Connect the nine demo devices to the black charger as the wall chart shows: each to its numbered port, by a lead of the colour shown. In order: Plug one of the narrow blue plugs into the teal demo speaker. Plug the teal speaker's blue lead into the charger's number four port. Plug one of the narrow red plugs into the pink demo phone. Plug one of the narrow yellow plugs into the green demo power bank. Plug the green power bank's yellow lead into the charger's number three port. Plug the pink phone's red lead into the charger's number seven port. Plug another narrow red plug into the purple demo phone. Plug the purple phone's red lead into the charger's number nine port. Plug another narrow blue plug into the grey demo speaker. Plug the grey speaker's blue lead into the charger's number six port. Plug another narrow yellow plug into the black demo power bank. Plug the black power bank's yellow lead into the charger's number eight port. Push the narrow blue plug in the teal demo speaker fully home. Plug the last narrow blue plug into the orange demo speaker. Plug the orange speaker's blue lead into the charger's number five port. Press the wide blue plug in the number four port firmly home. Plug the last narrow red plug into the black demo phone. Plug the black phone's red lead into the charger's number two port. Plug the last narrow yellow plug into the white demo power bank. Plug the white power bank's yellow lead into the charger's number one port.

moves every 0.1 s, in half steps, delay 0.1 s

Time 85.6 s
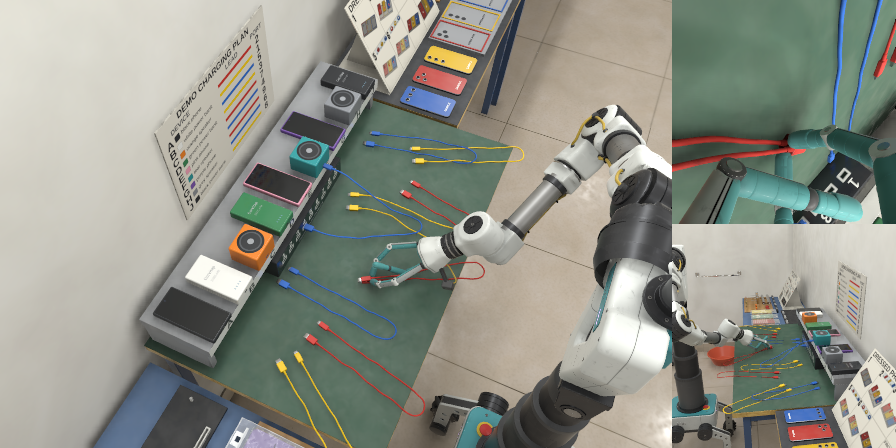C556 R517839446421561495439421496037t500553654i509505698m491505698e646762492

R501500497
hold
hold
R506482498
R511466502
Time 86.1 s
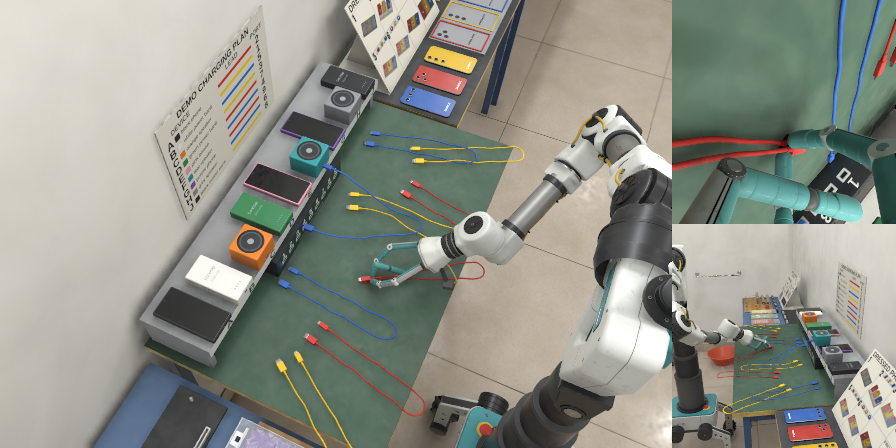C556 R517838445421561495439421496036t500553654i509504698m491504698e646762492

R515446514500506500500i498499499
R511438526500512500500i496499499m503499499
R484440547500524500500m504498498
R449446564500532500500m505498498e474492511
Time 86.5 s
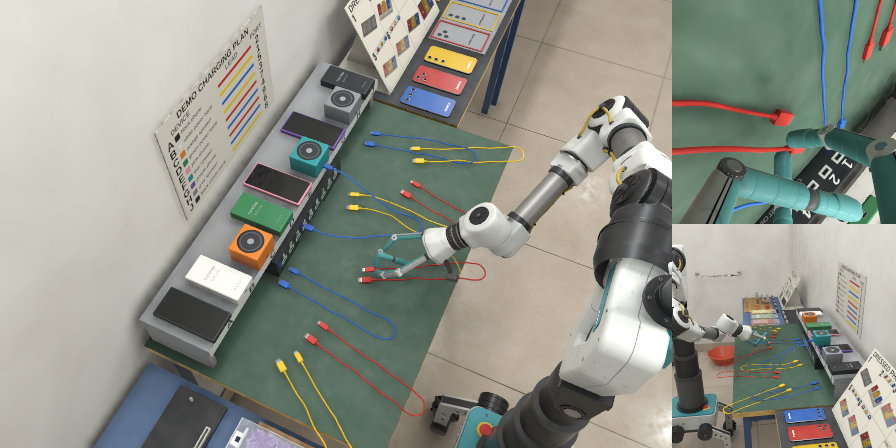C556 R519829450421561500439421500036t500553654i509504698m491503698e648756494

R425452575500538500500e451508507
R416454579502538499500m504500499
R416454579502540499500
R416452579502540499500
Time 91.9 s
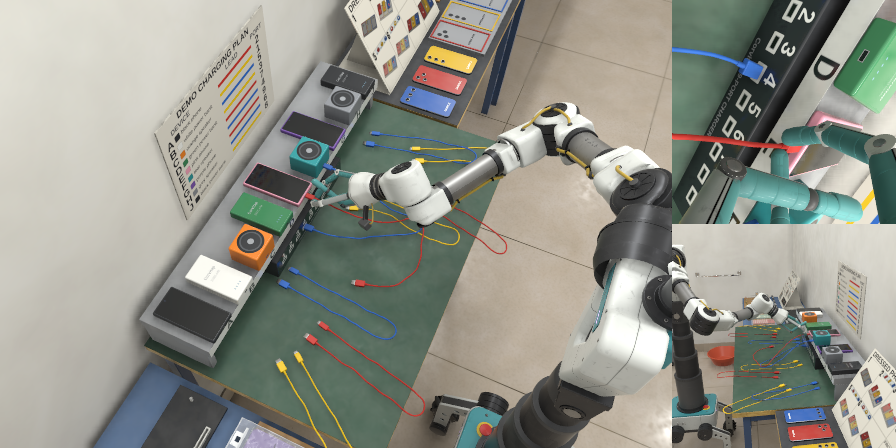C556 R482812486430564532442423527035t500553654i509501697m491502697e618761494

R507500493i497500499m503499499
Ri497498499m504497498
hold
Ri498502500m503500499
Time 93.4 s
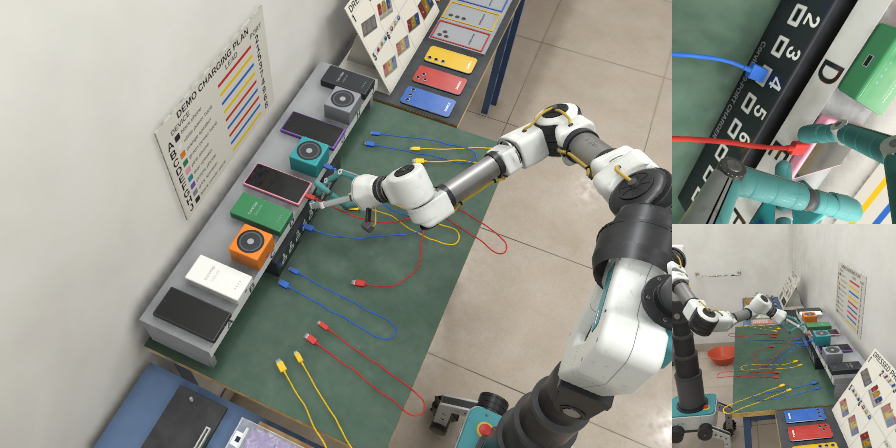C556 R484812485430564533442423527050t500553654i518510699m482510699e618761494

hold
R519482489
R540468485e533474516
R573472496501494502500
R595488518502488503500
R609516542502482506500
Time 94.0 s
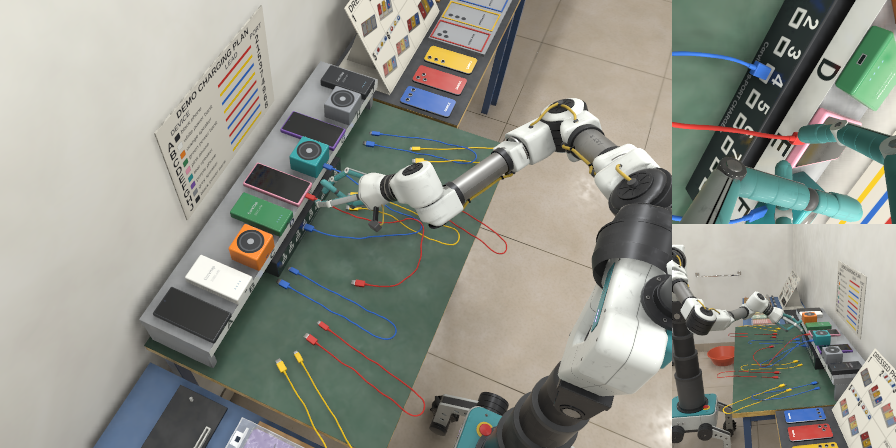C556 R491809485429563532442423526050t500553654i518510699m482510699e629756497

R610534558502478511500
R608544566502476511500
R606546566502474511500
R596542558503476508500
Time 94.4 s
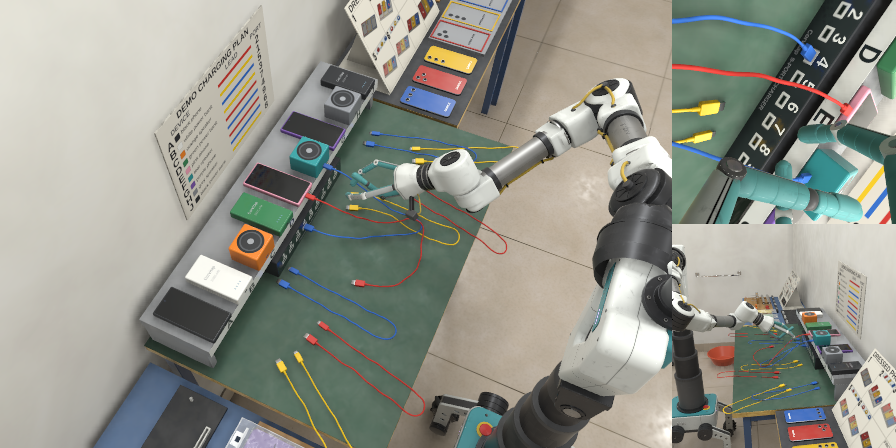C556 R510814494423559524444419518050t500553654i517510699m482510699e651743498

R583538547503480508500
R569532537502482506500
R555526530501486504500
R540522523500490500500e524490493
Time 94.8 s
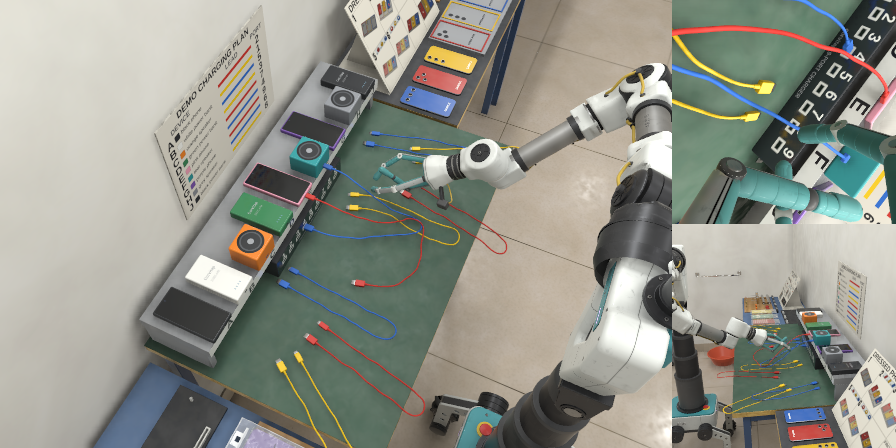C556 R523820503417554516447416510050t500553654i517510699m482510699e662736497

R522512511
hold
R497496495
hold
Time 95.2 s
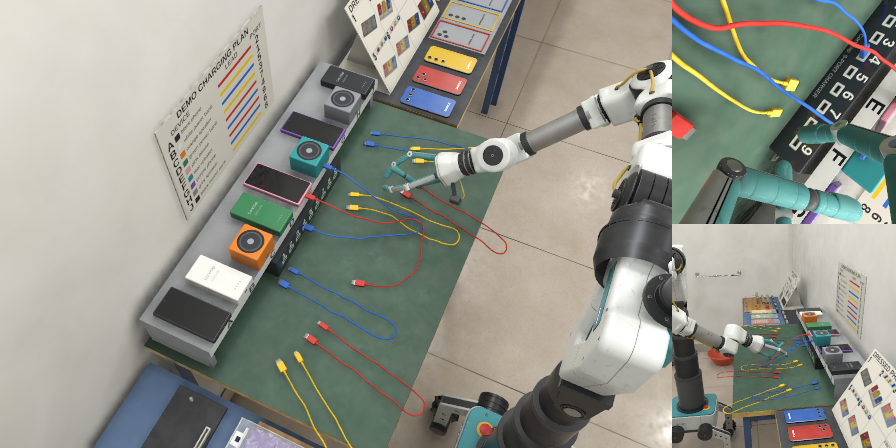C556 R528823505417554513446416509050t500553654i517510699m482510699e663735497

hold
hold
R476510500501494502500
R458524507501490502500
R446540517502488499500
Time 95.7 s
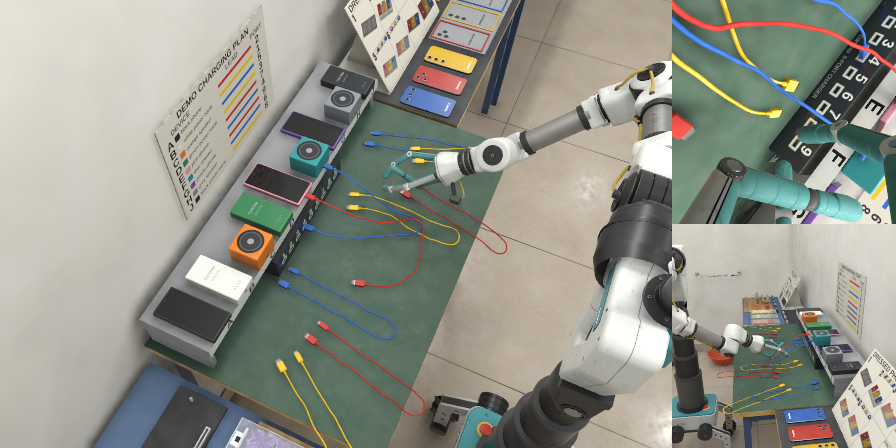C556 R526824505416554511447416507050t500553654i517510699m482510699e663741495

R443546522502488499500
R442544515
R446542506e459598465
R450538501e456572474
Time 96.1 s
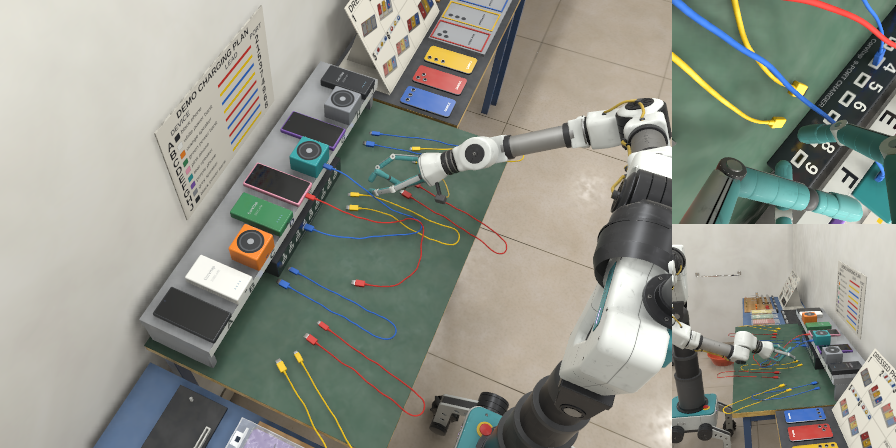C556 R516832509416554506446416504050t500553654i517510699m482510699e658760489

R454538497
R468532495
R481524496
R491512497
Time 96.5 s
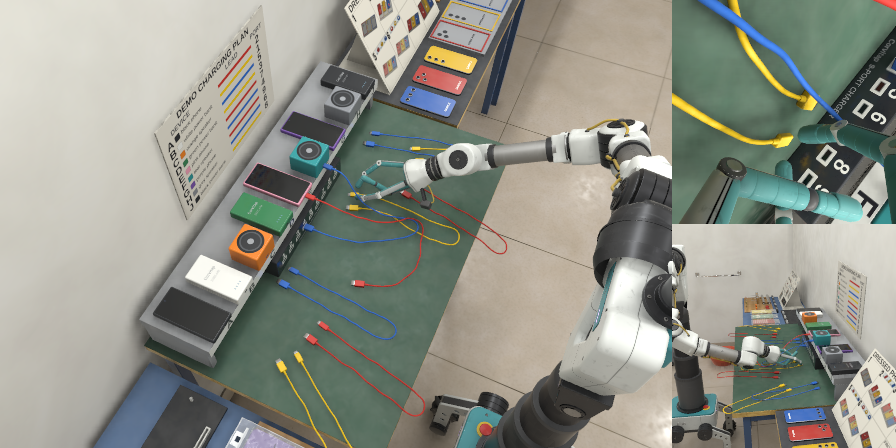C556 R509839509416554506446416504050t500553654i517510699m482510699e652769486

hold
hold
hold
R501496497
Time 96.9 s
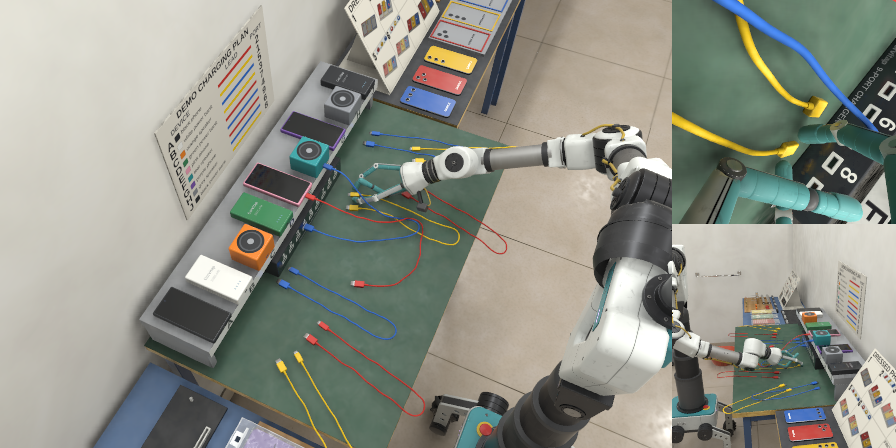C556 R509841509416554506446416504050t500553654i517510699m482510699e651770486

hold
Ri496498501m504498501
hold
Ri496497501m505497501
Ri495496500m506497499
Ri494496499m506497499
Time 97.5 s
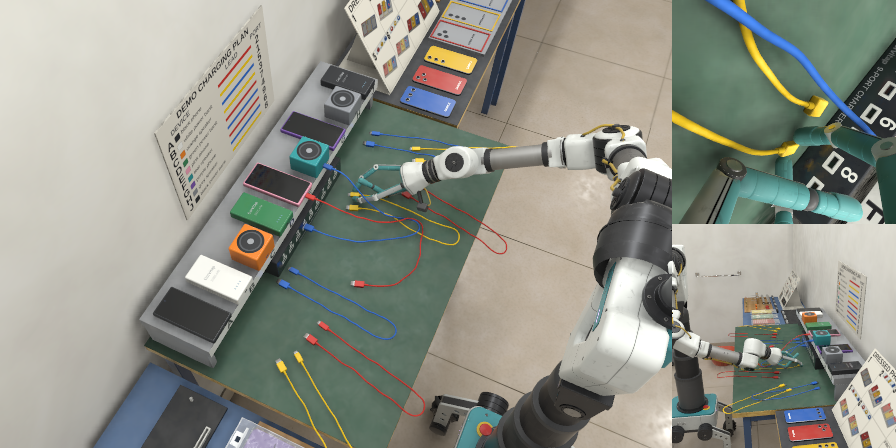C556 R509841510416554506446416504042t500553654i513507700m488507700e651770486

Ri494497499m507496498
Ri493496499m507496499
Ri492496498m508496498
Ri491496498m508496498
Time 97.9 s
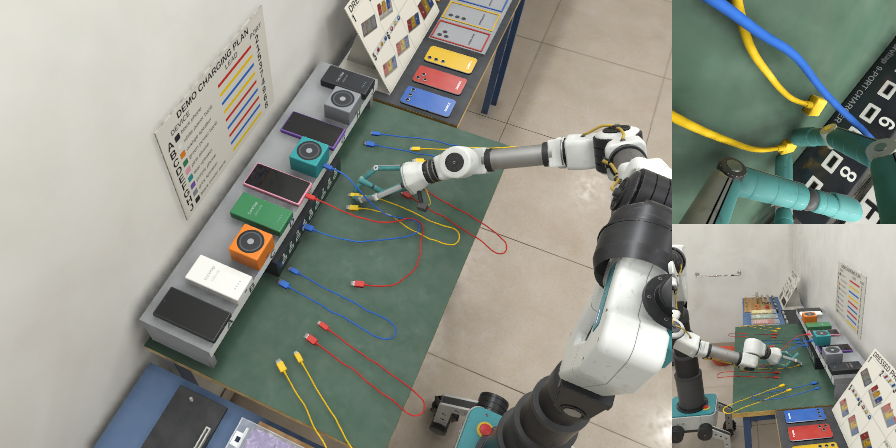C556 R509840510416554506446416503039t500553654i511506701m489506701e651770486

Ri489496496m510495496
hold
Rm511496496
Ri489497496
hold
R499496496
R498486494i494498498m507498498
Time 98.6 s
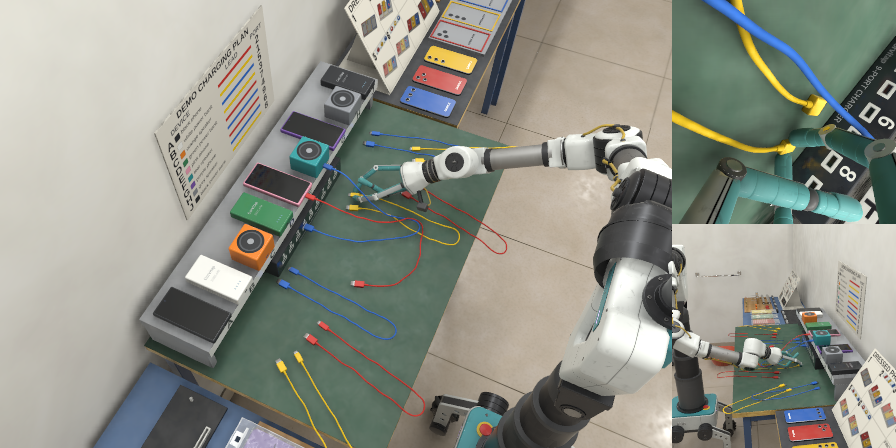C556 R508840509416554506446416504039t500553654i510505700m489505700e651770486

R496474491
R495470475501498502500i494499498
R495474457501496502500i493500498
R497486442500494500500
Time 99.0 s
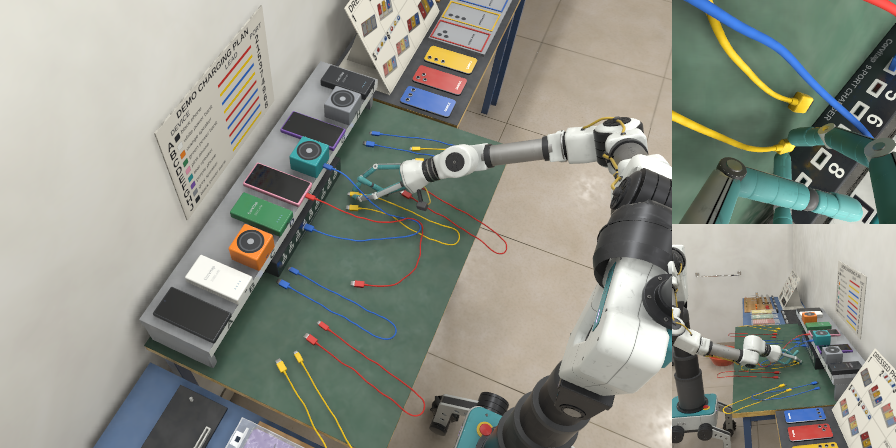C556 R508837506416554506446416503039t500553654i511505700m489505700e651765489

R495490443
R496502455500496500500
R498508472
R500510483
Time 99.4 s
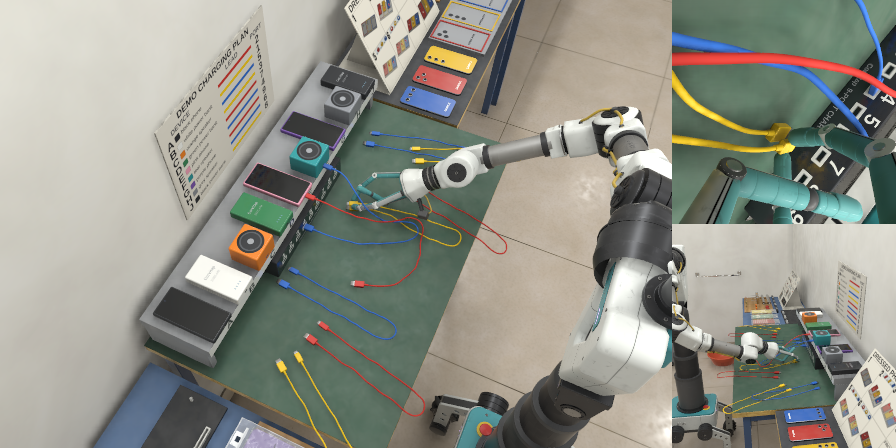C556 R507837499416554504446416502039t500553654i511505700m489505701e650762491

hold
hold
hold
Ri503502500m497502500
R498496494i502501499m498501499
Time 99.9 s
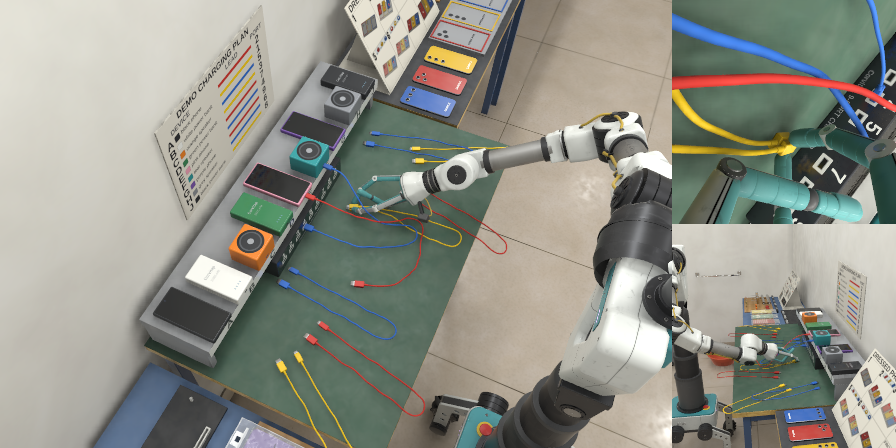C556 R508838499416553504447415501040t500553654i511506700m488506701e650764490

Ri503501499m497501499
Ri503501500m497501500
Rm498501500
Ri502501500m499501500
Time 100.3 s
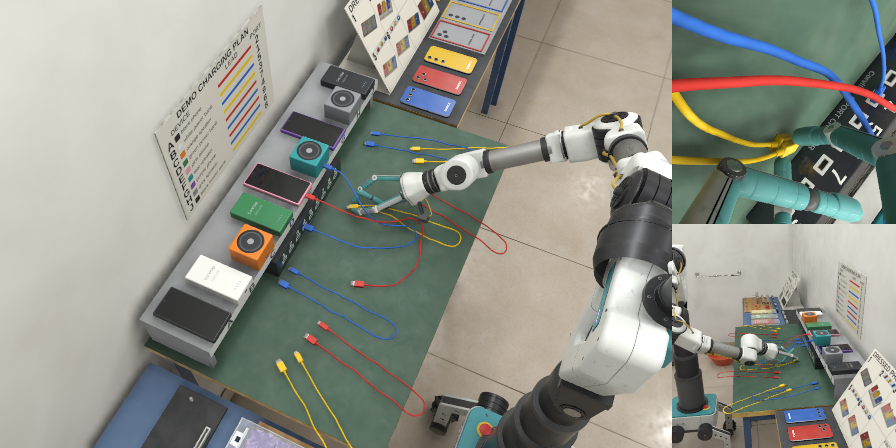C556 R507838499416553503447416501046t500553654i515508700m485508700e650764490

Ri501501500m500501500
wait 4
R497492492
R496492491
hold
hold
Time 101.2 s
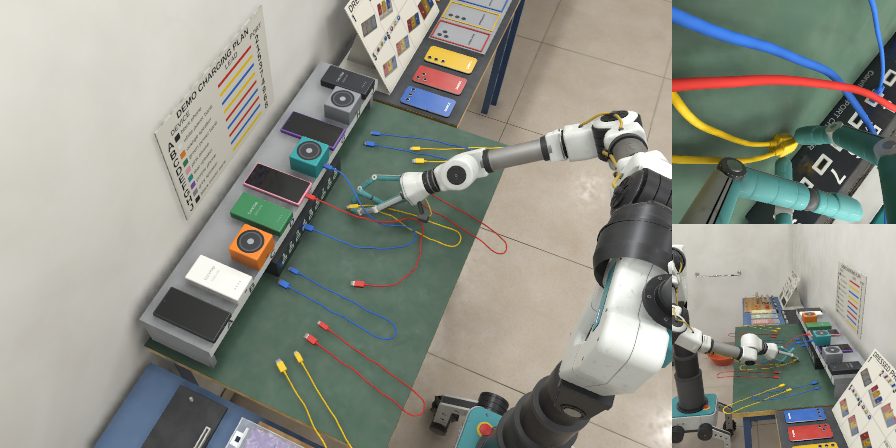C556 R507838498416553503447416501046t500553654i515508700m485508700e650763490

hold
R499494496501498497500
R502494496499496496500
R503494498501494494500
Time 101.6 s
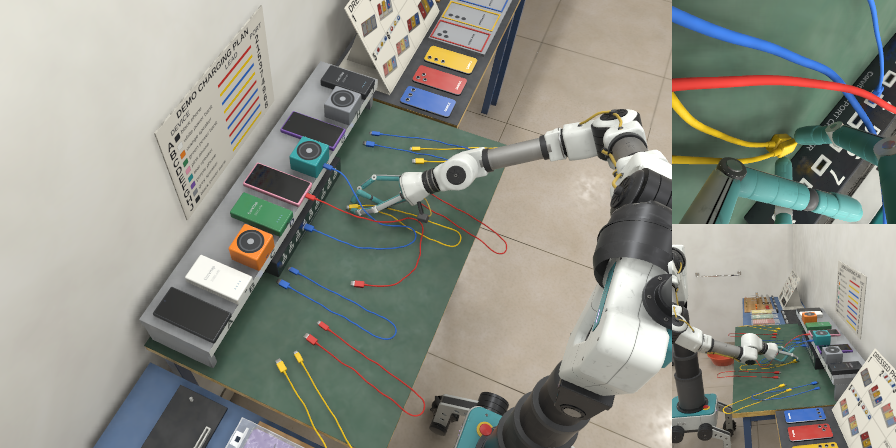C556 R507838499416554503446416501046t500553654i515508700m485508700e650762491

R503494498501494494500
R502494499501494494500
R502494499499492496500
R503494498499492496500
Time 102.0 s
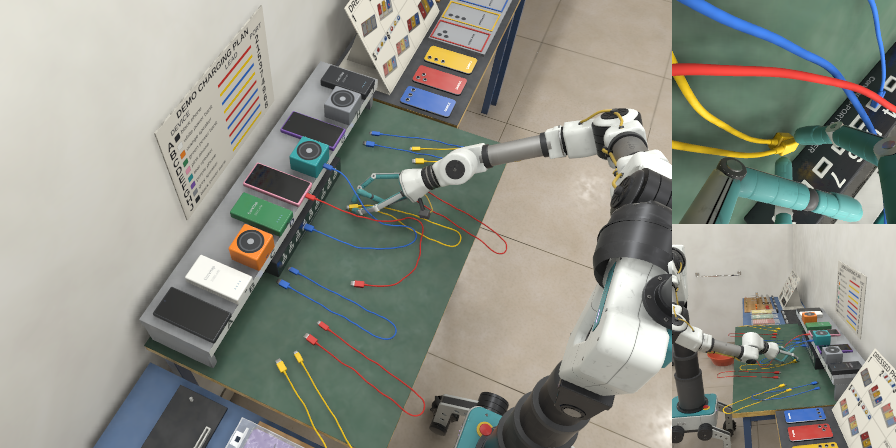C556 R508838499418557499443418499046t500553654i515508700m485508700e650762491

R505496497499492496500
R504496499501494494500
R504496499501494494500
R503496501501494494500
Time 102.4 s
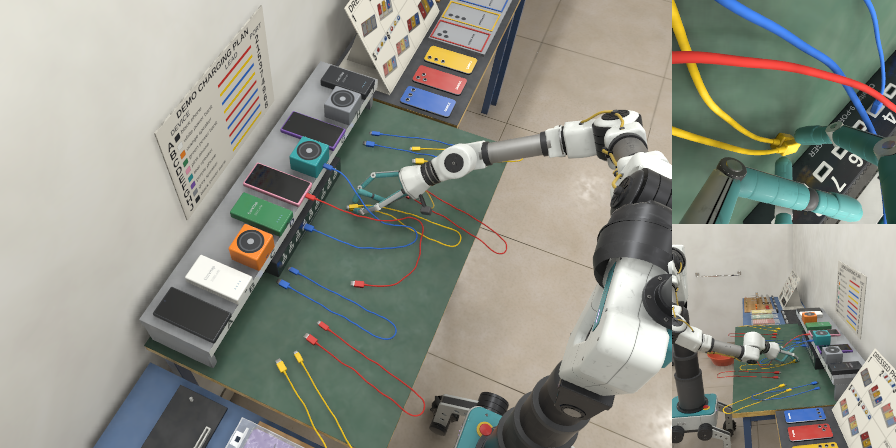C556 R509838499420559496441420496046t500553654i515508700m485508700e650762491

R504496499501494494500
R504498499499494496500
R507500500
hold
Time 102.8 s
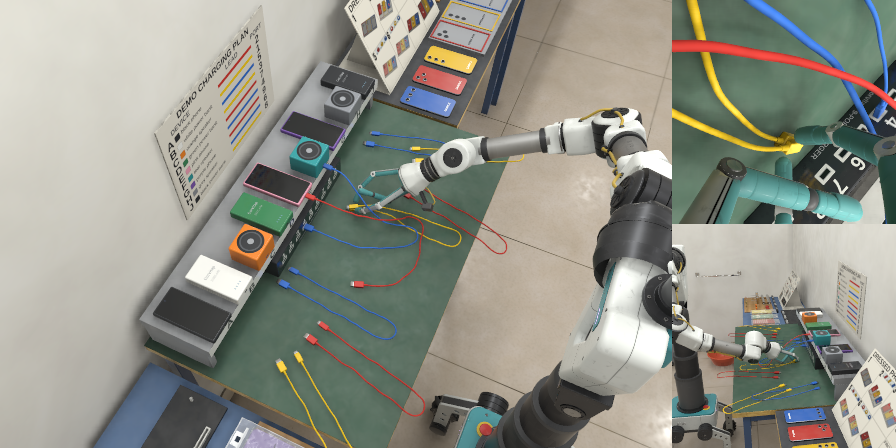C556 R510838499421562493439421494046t500553654i515508700m485508700e649762491

hold
hold
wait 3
R503498498
hold
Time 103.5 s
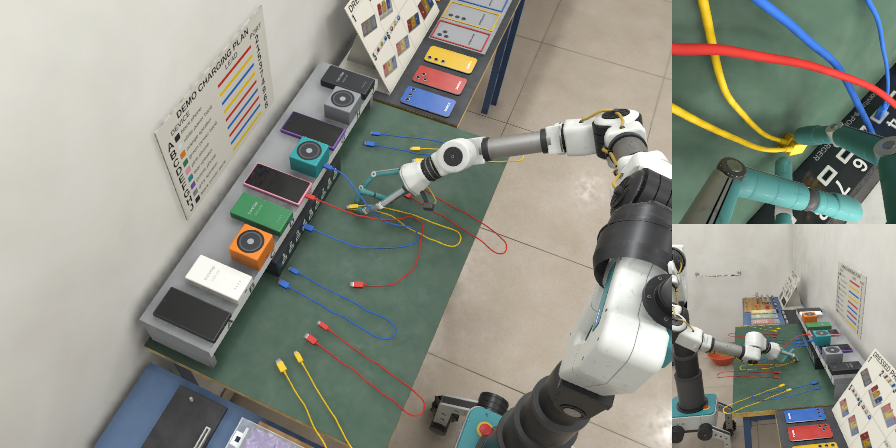C556 R510839499422562493439421494046t500553654i515508700m485508700e650762491

hold
R501498497
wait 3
Ri493496498m507496498
hold
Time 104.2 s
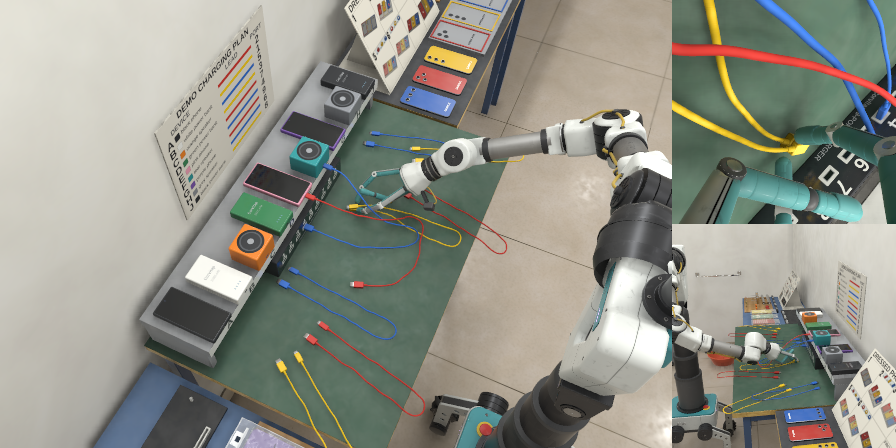C556 R511839500422562493439421494044t500553654i513508699m486507700e650763490

Rm507497498
Ri494497498m507497498
Ri494497498
hold
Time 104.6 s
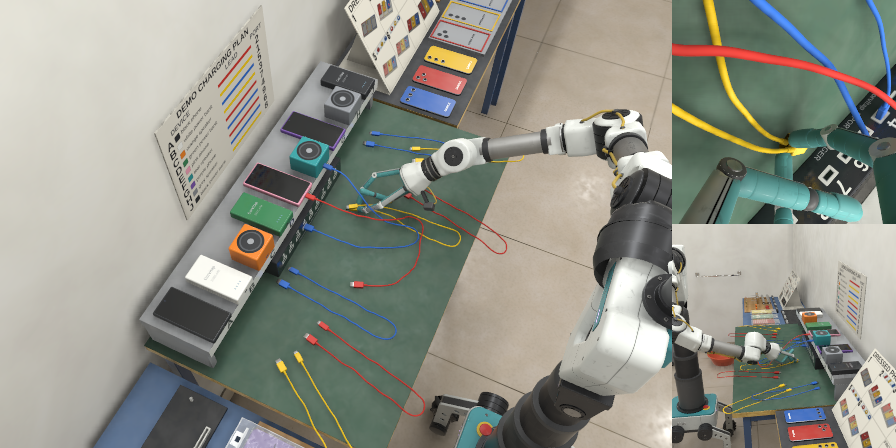C556 R510839500421561493439421494036t500553654i510505698m492504698e650762490

Rm503499499
hold
hold
Ri497499499
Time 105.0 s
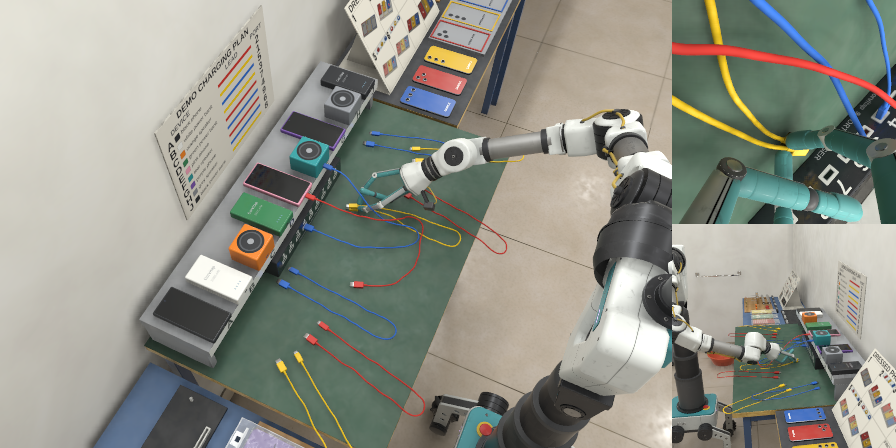C556 R511839500421561493439421494034t500553654i508504698m492504698e650762490

Re496492505
Re491476516
Re487468521
Re487466521
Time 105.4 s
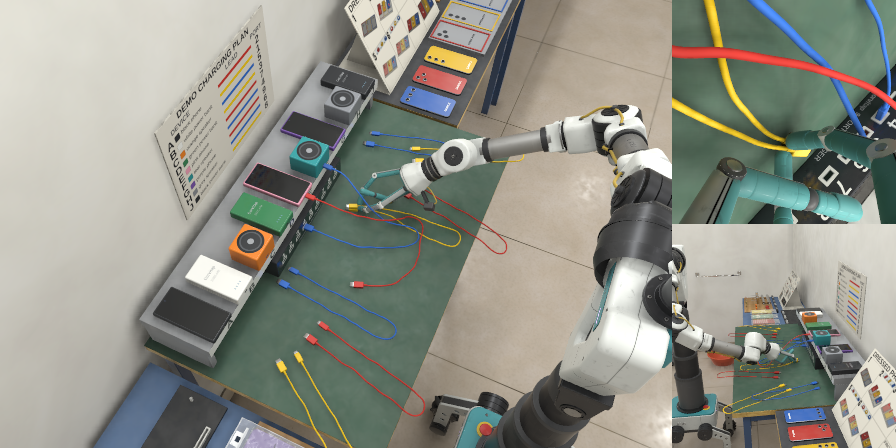C556 R511839500422562493439421494035t500553654i508504698m492504698e649759493

Re488470518
Re490474514
Re491478511
hold
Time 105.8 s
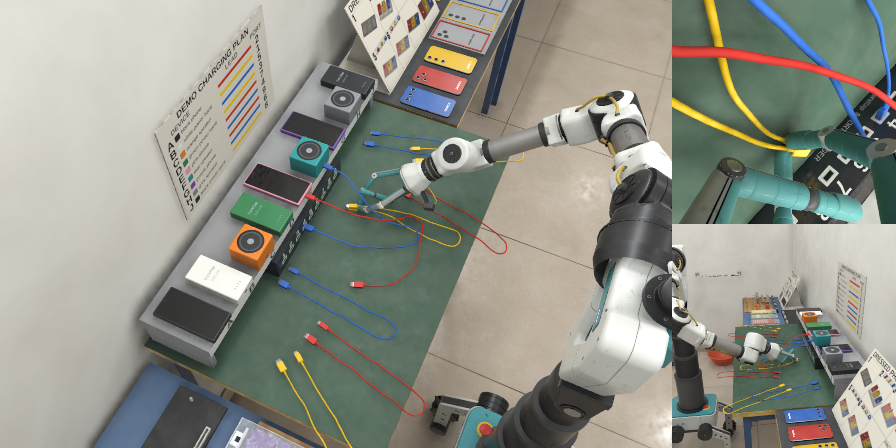C556 R511839500422562492439421494034t500553654i508504698m492504698e647753496

Re493486507
hold
Re495486506
R501496497502500499500
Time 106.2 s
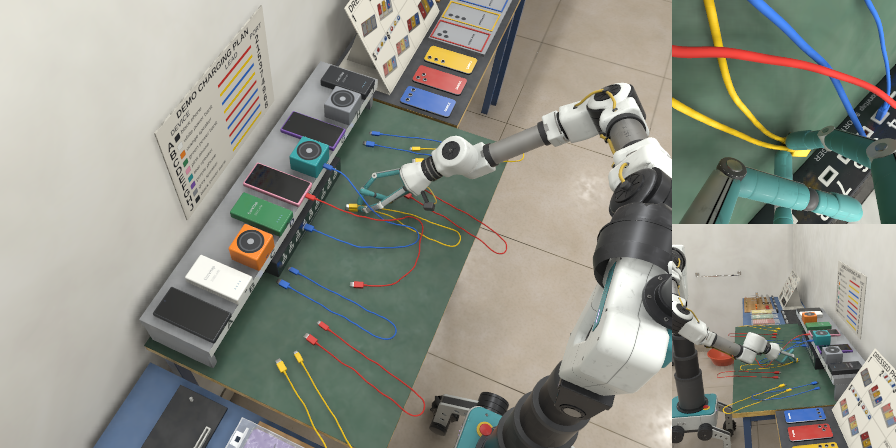C556 R510839500421561492439421494034t500553654i508504698m492504698e646750497

R501496497
hold
R501494497e501496502
R506478498e509482506
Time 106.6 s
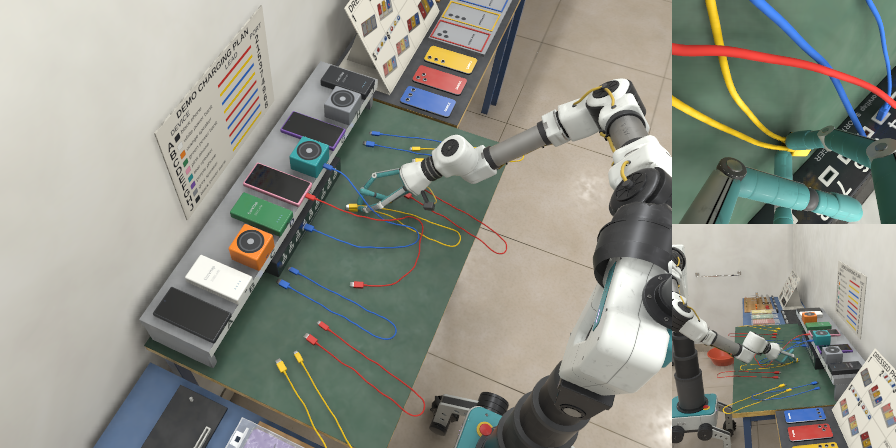C556 R511839500422562493438421494034t500553654i508504698m492504698e645748498

R516460499e520466508
R540442502e543450507
R563436503e562442501
R567434498500502500500e568442497
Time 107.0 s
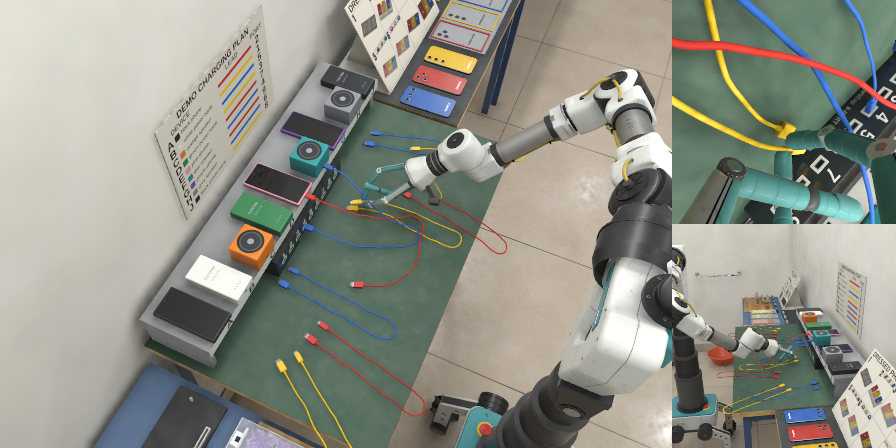C556 R516831500422562493438422494034t500553654i508504698m492504698e651740499

R559438491500504500500
R542440481500506500500
R503444452500514500500
R463450421500524500500e492518498
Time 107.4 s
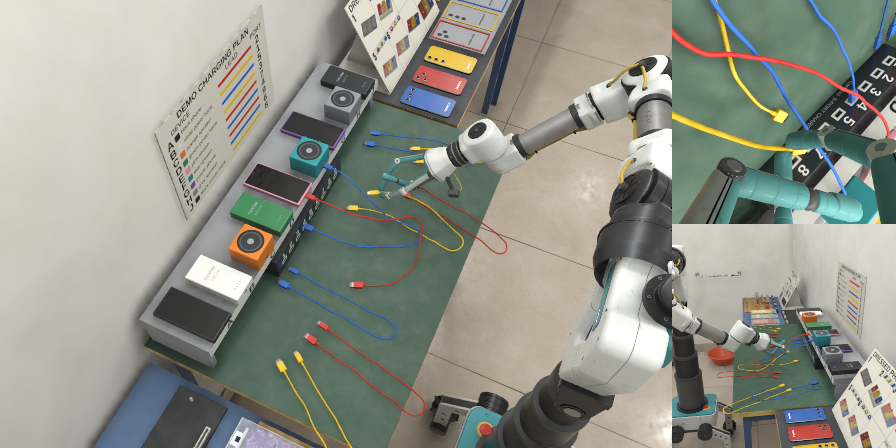C556 R524821498422562496438422497034t500553654i508504698m492504698e660731499

R429458396500532500500e463562499
R419468388500534500500e441594495
R415470386500534500500e414612488
R414470389500534500500e395624477
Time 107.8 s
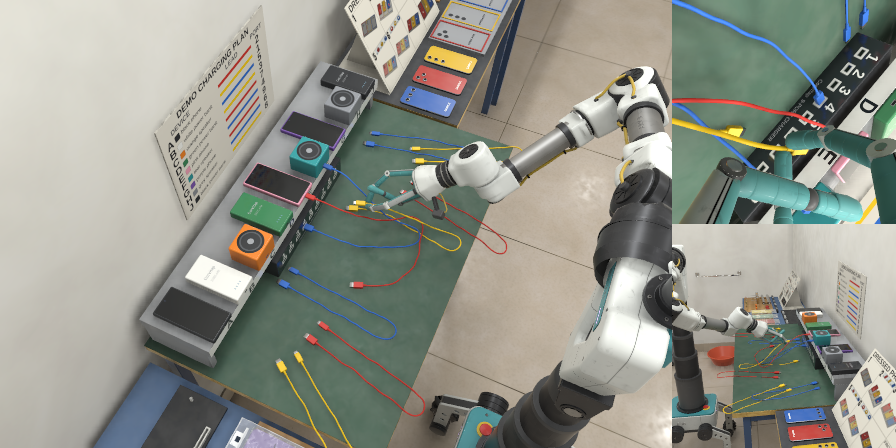C556 R511815481422562511439421509034t500553654i508504698m492504698e650745498

R412468388502536499500e373628466
R413470390502536499500
R409472395502534499500
R411480408502530499500
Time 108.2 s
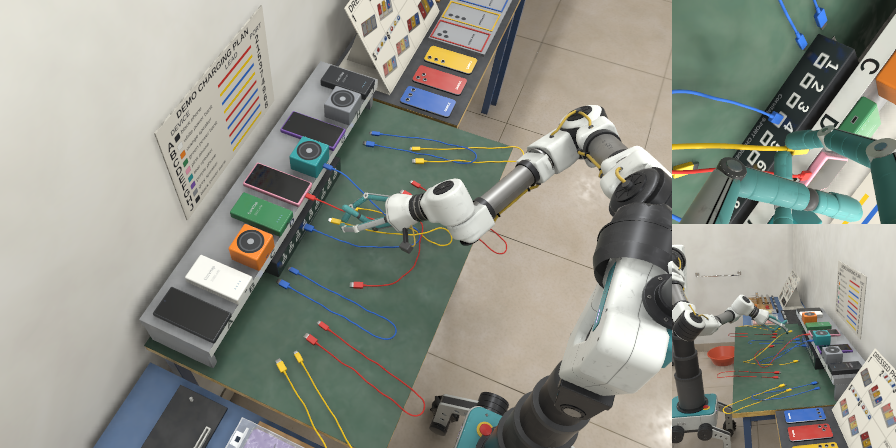C556 R495811463426562526442422521034t500553654i508504698m492504698e626768490

R413496443503522501500
R419512480503514501500e414532459
R431522509
R445522518
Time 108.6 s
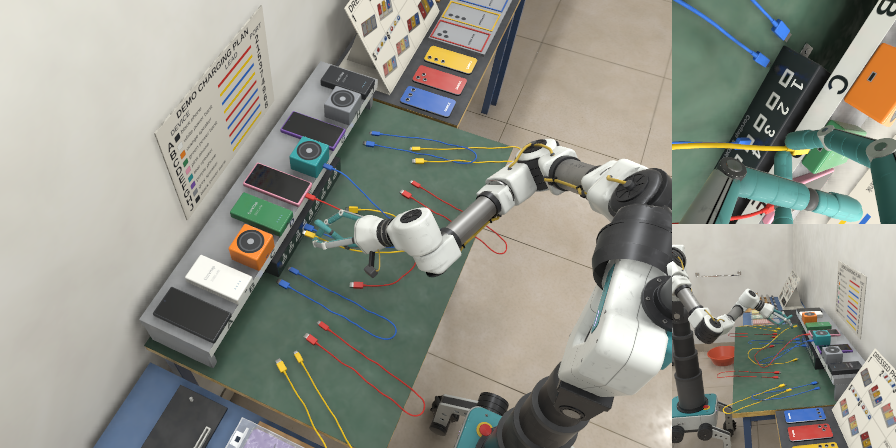C556 R481812458429562535444421526034t500553654i508504698m492504698e608777481

R467514515
R486506507498500501500
hold
hold
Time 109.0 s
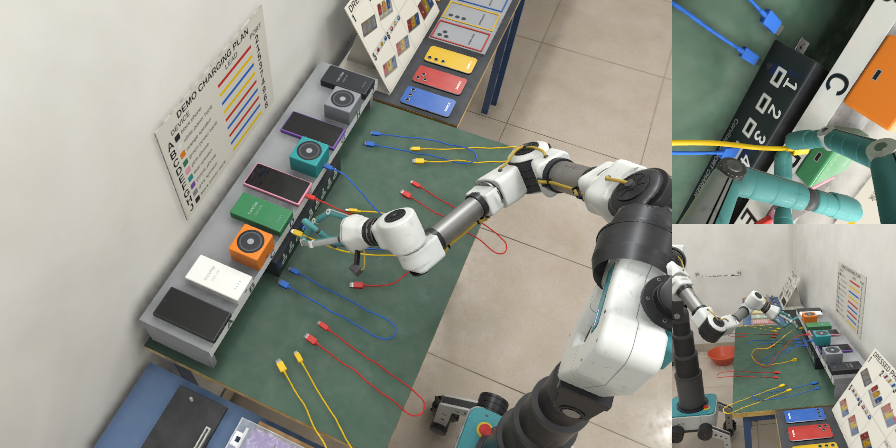C556 R476814460429562534444421527034t500553654i508504698m492504698e605777481

hold
hold
hold
hold
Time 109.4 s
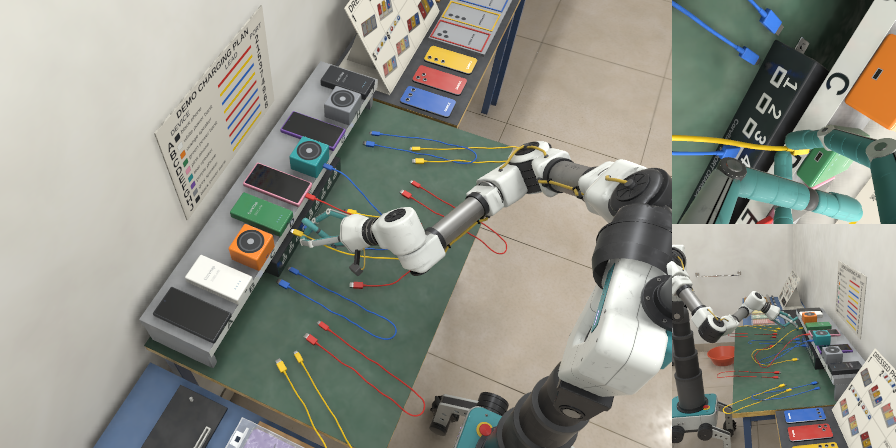C556 R477814460429562534444421527034t500553654i508504698m492504698e606777481

R501494497499502498500
R498492497498502497500
R496490498497502495500
R497492499497504495500
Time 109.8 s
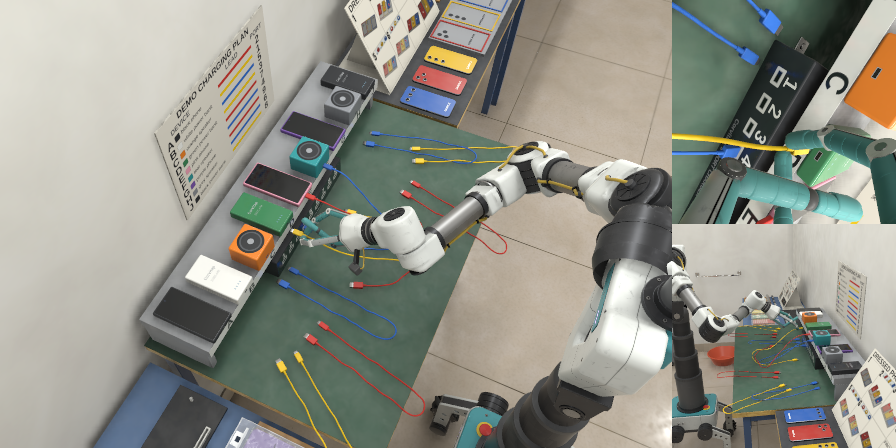C556 R476814460431563534443423528034t500553654i508504698m492504698e604777480

R497492499497504495500
R497490499497504495500
R497490499495504496500
R497490499495504496500
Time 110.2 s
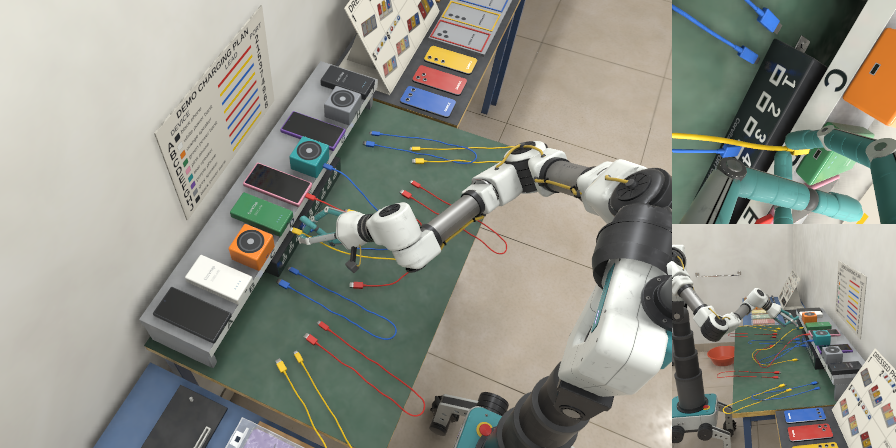C556 R476813461433566534442425532034t500553654i508504698m492504698e602776480

R499492498495504496500
R497492499497504495500
R497492499497504495500
R497490499497504495500
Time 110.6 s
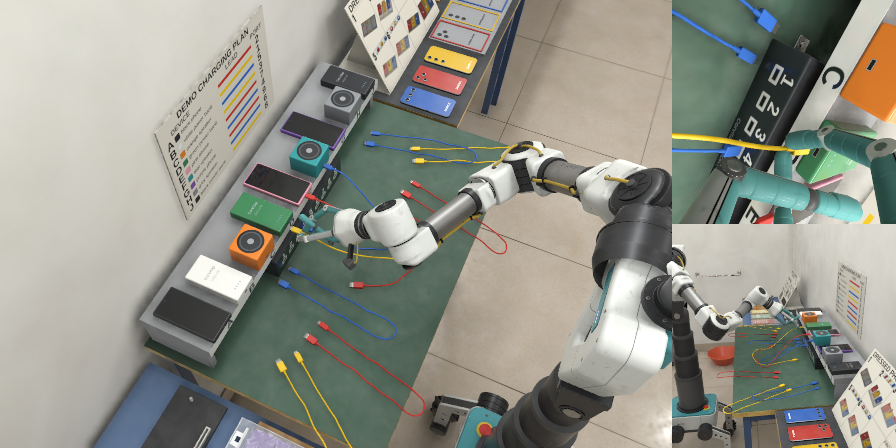C556 R475812461436569534441427535034t500553654i508504698m492504698e600776480

R497490499497504495500
R497490499497502495500
R497492499495502496500
R498494501495502496500
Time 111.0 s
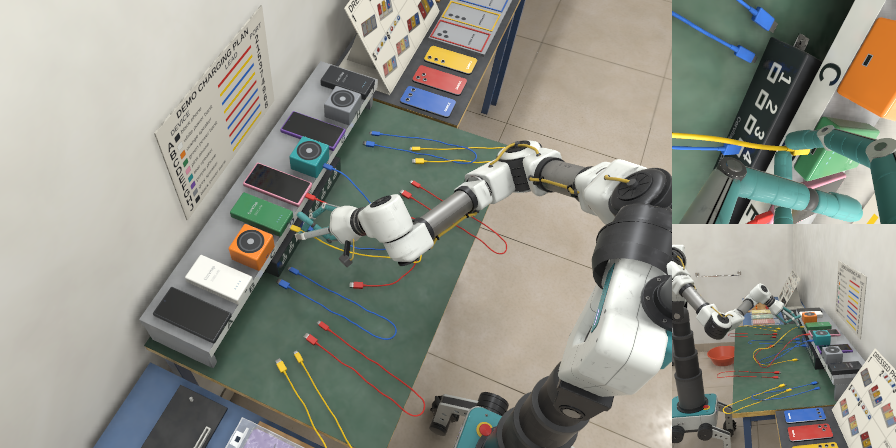C556 R475811462438571533439430538034t500553654i508504698m492504698e598775480

R497496502
R495496503
R492498503
R492498503
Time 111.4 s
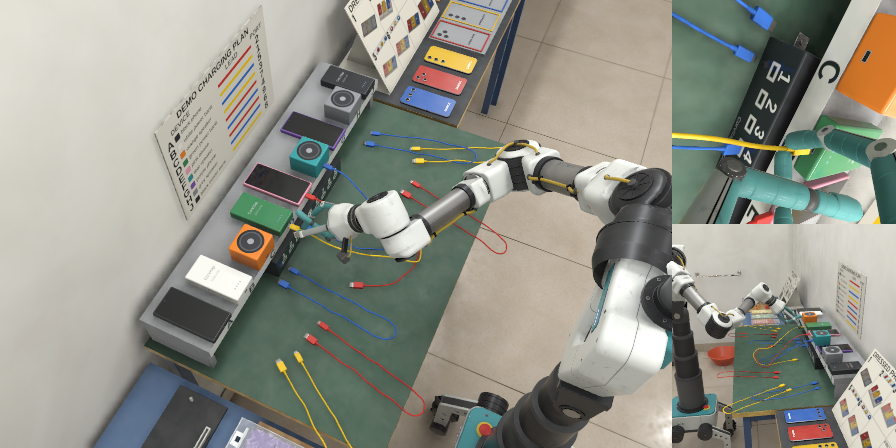C556 R474811462439573532439431539034t500553654i508503697m492504698e597774480

R492496503
R492494503
R494496502
hold
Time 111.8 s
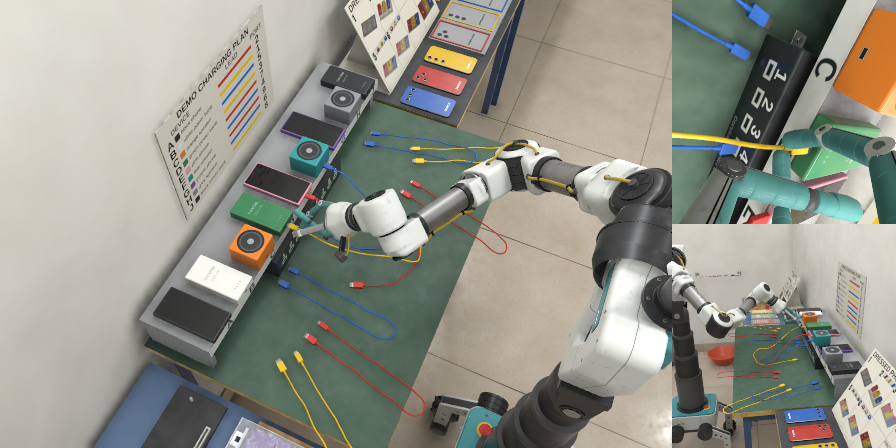C556 R473811463439573532439431539033t500553654i507500697m492501697e597774480

hold
Rm502503500
Ri498504500
hold
R497496499
R496494501i499504501
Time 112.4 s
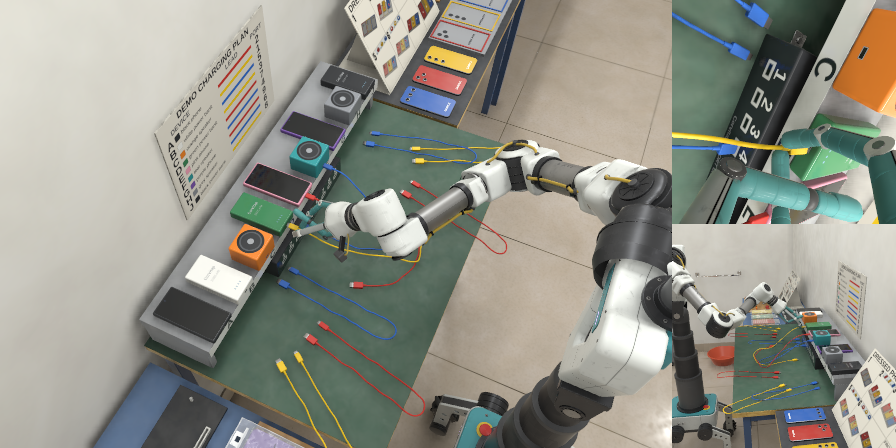C556 R473811463439573532439431539033t500553654i507500696m492501697e597774480

R494492502
R491492504
R491494504m502504501
Ri500505501m501506501
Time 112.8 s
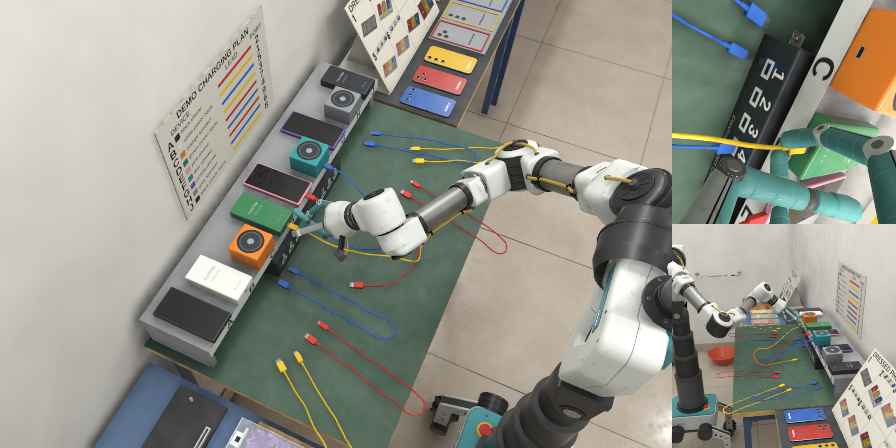C556 R473810463439573532439432539033t500553654i507498696m492499697e596774480

hold
hold
R502498499i500504501m501505501
R510500493
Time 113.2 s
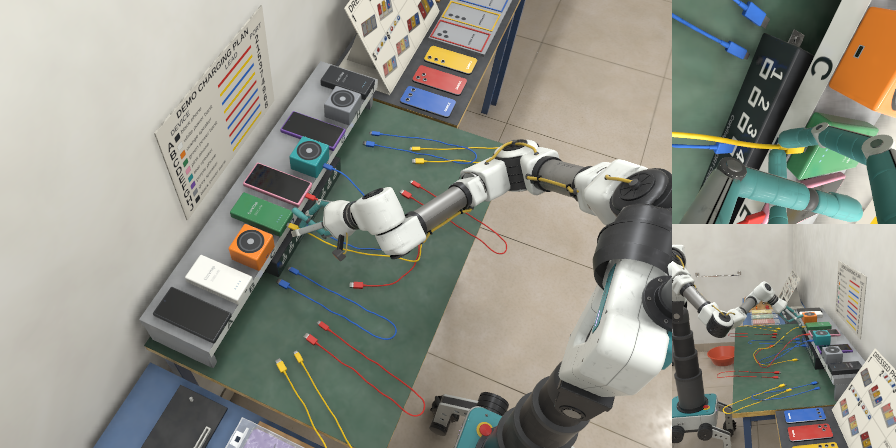C556 R472810463439573532439432540033t500553654i507498696m492498696e596774480

R518504490e513500505
R520508486i499502500m501502500e516502506
R520512484i499501500m501501500e514504503
R518512483
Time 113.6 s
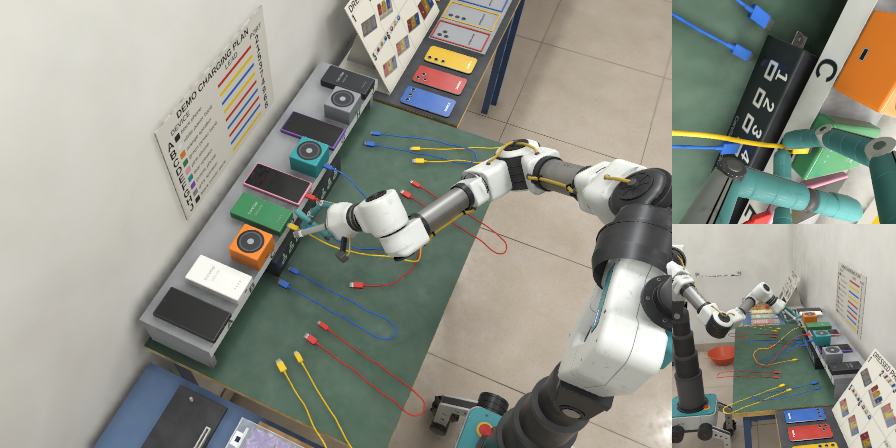C556 R475811462439572532439431539033t500553654i507501697m492503697e598775480

R511508488
hold
hold
hold
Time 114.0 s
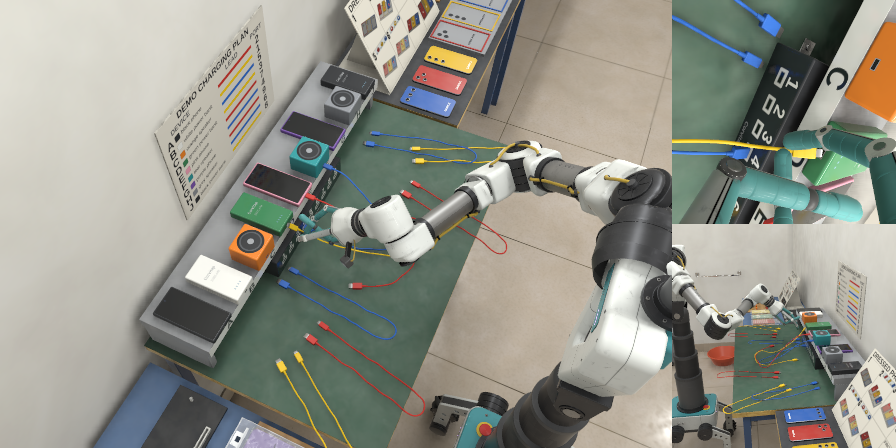C556 R476813461439572532439431539033t500553654i507502697m493503698e599775480

hold
hold
hold
R502500499
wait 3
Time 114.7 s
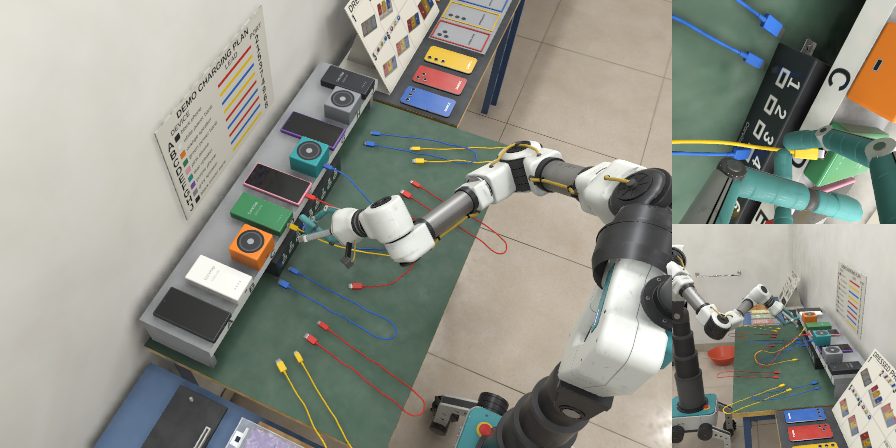C556 R477813461439572532439431539033t500553654i507502697m493503698e599775480

R502502492
R502506489
R502506489
hold
hold
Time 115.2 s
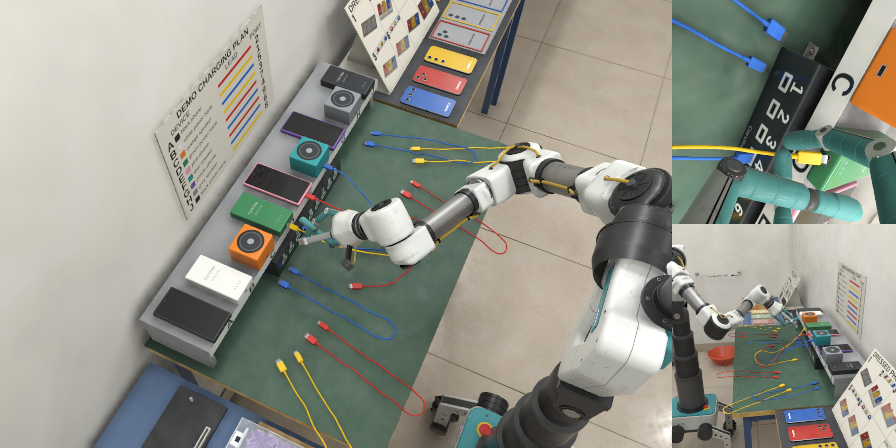C556 R477814460439573532439431539033t500553654i507502697m493503698e599776479

hold
Ri506505502m494504502
hold
Ri505504502
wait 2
